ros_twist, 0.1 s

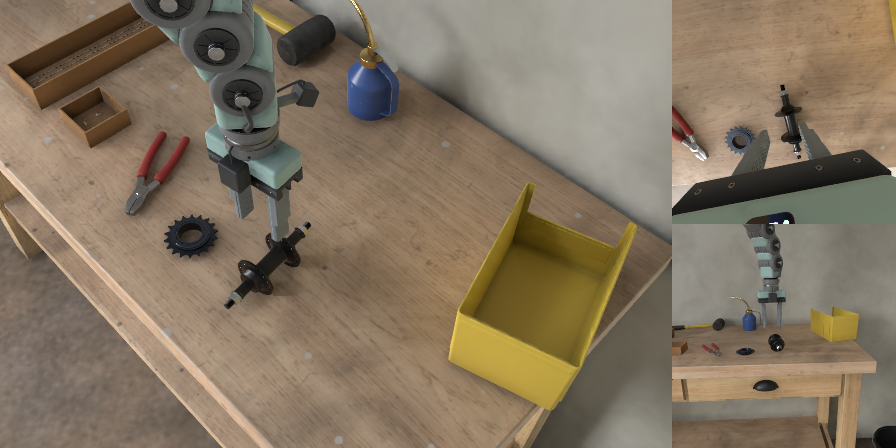R 637 199 110, 0 0 -100, 85 -53 0, 50. Base. Camera 790 -382 867, -6 61 -79, 100 10 0

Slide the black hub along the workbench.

twist: {linear: {x: 0.007, y: -0.010, z: -0.020}, angular: {x: 0.00, y: 0.00, z: 0.00}}
gripper: {position: 0.050}
cmd_vel: {linear: {x: 0.000, y: 0.000}, angular: {z: 0.00}}
